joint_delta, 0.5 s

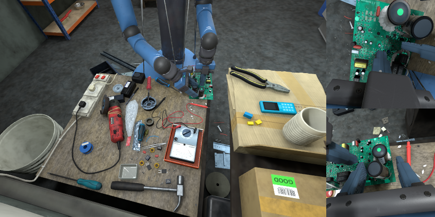R joints -45 2 94 36 -68 123, 326 200 49, -7 71 -70, 99 10 0, 62. L joints 10 -41 131 3 -75 -4, 247 232 22, 26 -1 -96, 10 -99 4, 0. Torso joints 307. Camera 868 206 676, -53 -19 -83, -22 97 -8

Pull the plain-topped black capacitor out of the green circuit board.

R499500489502511494460 L501501491501506498500
